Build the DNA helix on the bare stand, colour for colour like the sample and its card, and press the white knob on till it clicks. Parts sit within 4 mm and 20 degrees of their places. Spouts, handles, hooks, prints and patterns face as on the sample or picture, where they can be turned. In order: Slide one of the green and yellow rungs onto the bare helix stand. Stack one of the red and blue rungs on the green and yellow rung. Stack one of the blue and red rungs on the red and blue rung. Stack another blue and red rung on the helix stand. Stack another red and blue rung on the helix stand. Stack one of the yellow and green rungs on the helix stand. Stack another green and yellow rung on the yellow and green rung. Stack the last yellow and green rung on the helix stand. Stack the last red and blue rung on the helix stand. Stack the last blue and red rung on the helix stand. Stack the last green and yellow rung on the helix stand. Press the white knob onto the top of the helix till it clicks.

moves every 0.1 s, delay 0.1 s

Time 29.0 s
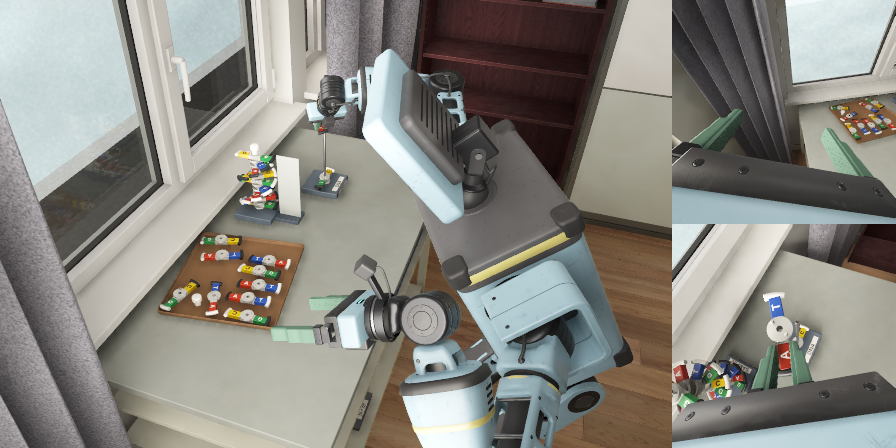C538 R491723666482581557595500530016e577677630 L484669411411533531542534584110e555708346

R511502511499500500500
R510502511
R507502508
R504504503
R501505501
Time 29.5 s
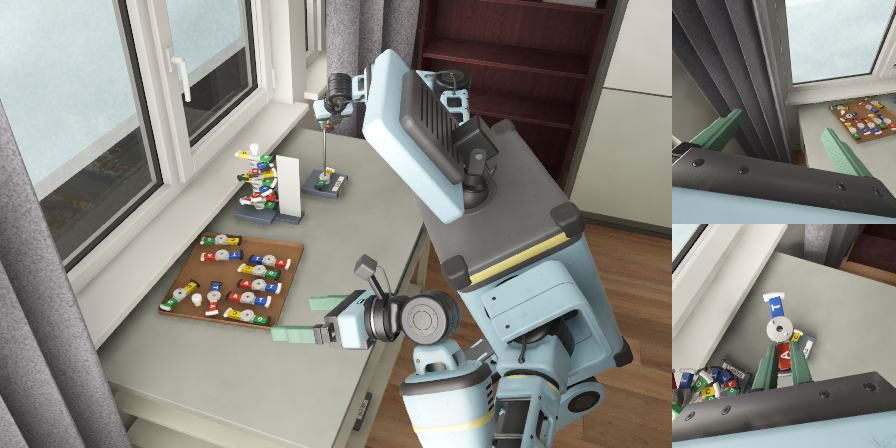C538 R496724671482581556595501530016e581675629 L484669412411533531542534584110e555708346

R500506500
R500509500
R500516500
R500525500
R500534500
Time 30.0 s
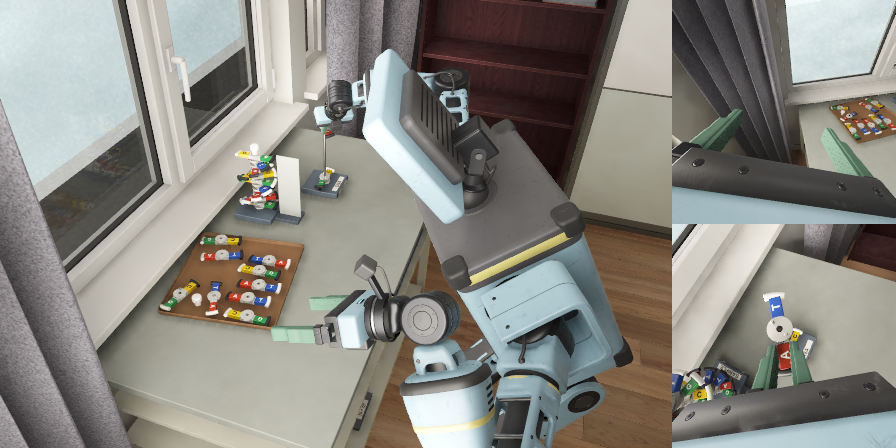C538 R496731671482581556595501530016e581676629 L484669411411533531542534584110e555708346

R500541500e494507502
R499544500e490510503
R499544500e488511503
R500544499
R501543499
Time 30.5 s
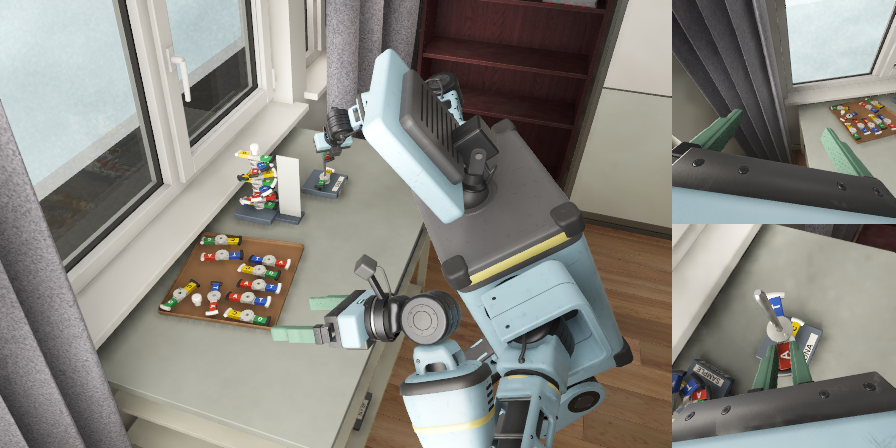C538 R495754671482581556595501530016e576680630 L484669412411533531542534584110e555708346

R500538500
R500532500
R500522500
R500513500
R500508499
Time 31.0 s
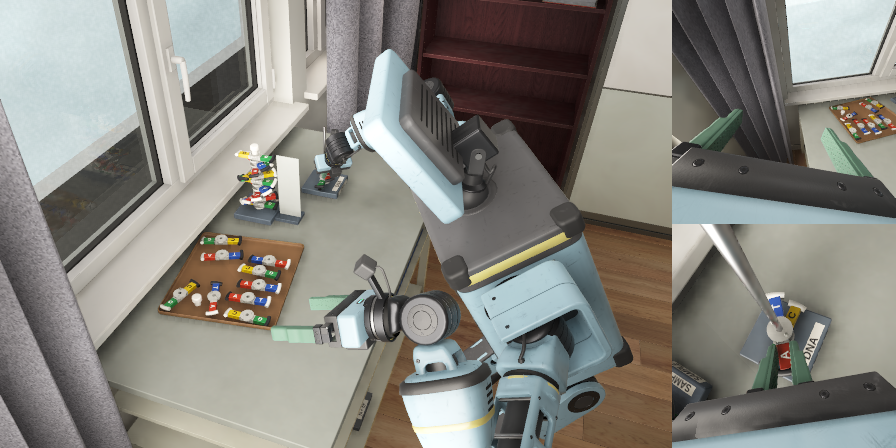C538 R495771671482581556595501530016e569684631 L484669412411533531542534584110e555708346

R500505500
R500502500
hold
hold
hold
R500501500500501500516
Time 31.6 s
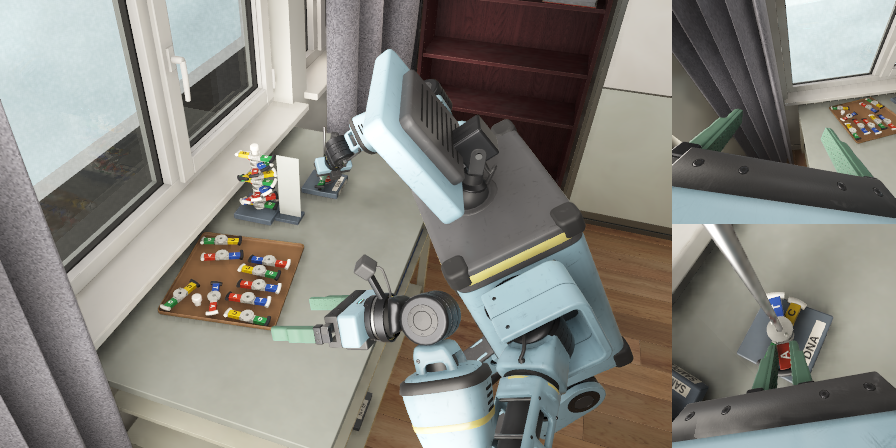C538 R495773671482581556595501530016e568685631 L484669412411533531542534584110e555708346

hold
R500500500
hold
hold
hold
R501493497
